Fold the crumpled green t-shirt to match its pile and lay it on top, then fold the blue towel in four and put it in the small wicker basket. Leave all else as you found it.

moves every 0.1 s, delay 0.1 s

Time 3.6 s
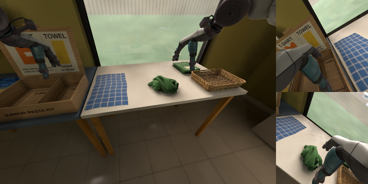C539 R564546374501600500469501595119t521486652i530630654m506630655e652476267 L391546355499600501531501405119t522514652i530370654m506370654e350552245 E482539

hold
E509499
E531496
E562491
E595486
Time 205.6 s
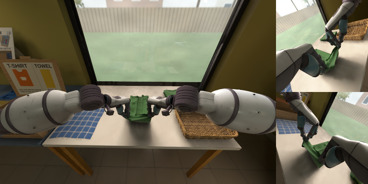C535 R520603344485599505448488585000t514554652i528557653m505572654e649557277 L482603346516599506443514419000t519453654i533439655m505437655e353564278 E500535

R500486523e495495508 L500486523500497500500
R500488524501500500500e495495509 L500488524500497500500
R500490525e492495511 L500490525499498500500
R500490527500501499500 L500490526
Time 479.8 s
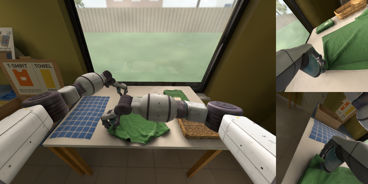C535 R454637342500600500405500533019t521537654i530576655m506576655e592577315 L464634428505600502405506470000t523451653i538439655m506439654e405565317 E500535

Rt500506500i500493500m500494500
Rt500506499i500493499m500494499
Rt500507499i500493499m500494499
Rt500507499i500493499m500494499
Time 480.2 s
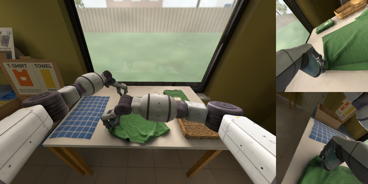C535 R454637342500600500405500533005t521542654i530568655m506568655e592577315 L464634428505600502405506470000t523451653i538439655m506439654e405565317 E500535

Rm500495500
Rt500501500i500494499m500495500
Rt500504499i500497499m500499500
Rt501514496i500491497m500497498
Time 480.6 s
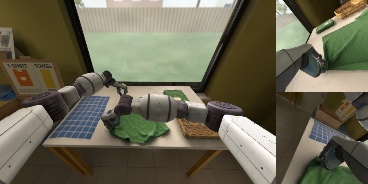C535 R454637342500600500405500533001t521543654i530564655m506564655e592577315 L464634428505600502405506470000t523451653i538439655m506439654e405565317 E500535

Rt503525492i499486494m501494496
Rt503531489i499481492m501491495
hold
hold
Ri492487494
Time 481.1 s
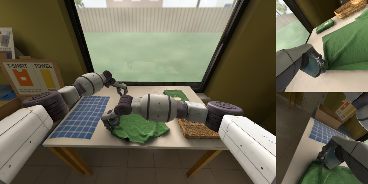C535 R454637342500600500405500533000t520546654i537559654m506564654e592577315 L464634428505600502405505470000t523451653i538439655m506439654e405565317 E500535

Rt504528489
hold
Ri495485493
hold
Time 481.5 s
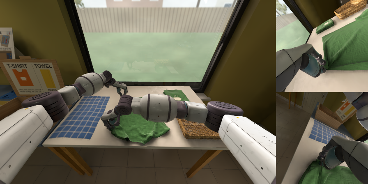C535 R454637342500600500405500533000t519547653i533561654m506565655e592577315 L464634428505600502405506470000t523451653i538439655m506439654e405565317 E500535

Ri497483492m501490495
hold
R500500500
R498497500
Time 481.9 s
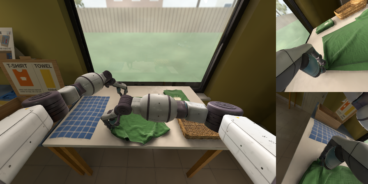C535 R454637342500600500405500533000t515546653i526563654m506566655e592577315 L464634428505600502405506470000t523451653i538439655m506439654e405565317 E500535

R496494500
R494492500
R492492500e493493505
R490494500
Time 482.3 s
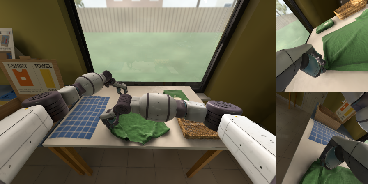C535 R452634342500600500405500533000t515546653i526563654m506566655e590576316 L464634428505600502405505470000t523451653i538439655m506439654e405565317 E500535

R489495499
R488497498
R488498498
R491499498
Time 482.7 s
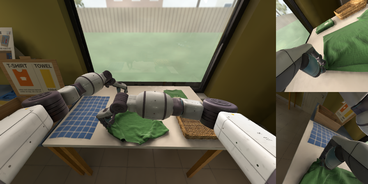C535 R448632342500600500405500533000t515546653i526563654m506566655e586575317 L464634428505600502405505470000t523451653i538439655m506439654e405565317 E500535

R493499498
hold
hold
hold
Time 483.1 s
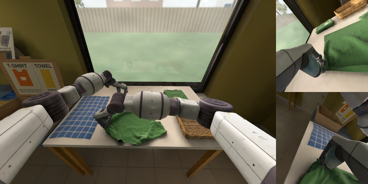C535 R445632341500600500405500533000t515546653i526563654m506566655e584575318 L464634428505600502405505470000t523451653i538439655m506439654e405565317 E500535

hold
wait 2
R500502500t508525491i503484493m500491495 Lt502479491i490514494m500507496
R500505500t507510496i503498498m499501498 L499501501t500493497i492504498m500495499
R500506500t506492500i502514501m499515500 L498502501t500511500i495487500m500480502
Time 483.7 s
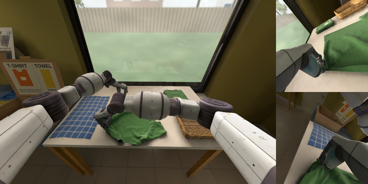C535 R445633341500600500405500533000t517547653i530563654m506567655e584576318 L464634428505600502405505470000t521451652i532435656m505438654e406565317 E500535

R500505500t504483501i500517500m500514500 L498502501t500519501i498480499m500477501
R500504500t504481501i500522500m501515500 L498502501t501521501i498478499m500480500
R500504500t501488500m500510499 Lt500513501i498485500m500491499
R500503500t500496500i500507500m500506500 L500501500t500504500i499495500
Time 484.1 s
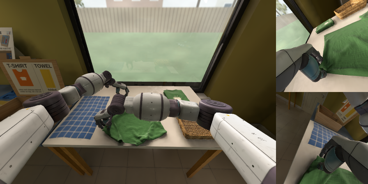C535 R445635341500600500405500533030t521531653i530582654m506582654e584577317 L463635429505600502405506470033t521469653i530416655m506415655e406566318 E500535

Rm500502500
Rt500501500 Lt500499500
hold
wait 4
R501489500t500496500i500504500m500504500 L498490500t500503500i500497500m500497500
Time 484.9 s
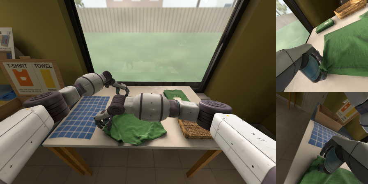C535 R445635341500600500405500533035t521530653i530586655m506586654e584577317 L463635429505600502405505470036t521470653i529414655m506414654e406566318 E500535

R502478499t500495500i500505500m500505500e503485504 L497479499500500499500t500505500i500496500m500495500e491488499
R506471499 L494472498e486483497
R511472497500499500500 L492472495500500498500
R523477497 L488478490
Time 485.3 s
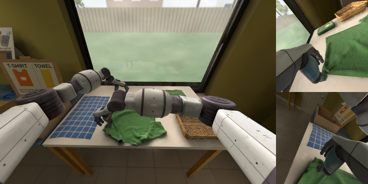C535 R448625341500600500405500532045t521526653i530591655m506591654e587571319 L461625428507600502405507470045t521475653i529410655m506409654e401561317 E500535

R534483498 L486484484500501499500
R543488499500499500500 L484489478
R548490499e544489484 L484491474500501499500
R548493499e544489482 L484494471500501499500
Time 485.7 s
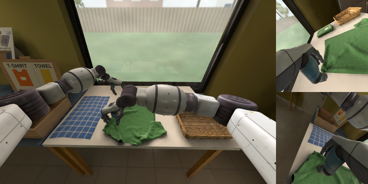C535 R463619340499600501405499531045t521525653i530591655m506591654e598568315 L455620420507600503405508471045t521475653i529410655m506409654e390559312 E500535

R546496499500499500500e541492480 L484497468500501499500
R544499499e538495478 L484500465499501499500
R542499499499498500500e535495478 L484501462499502499500
R541499500500498501500e535495476 L484501459
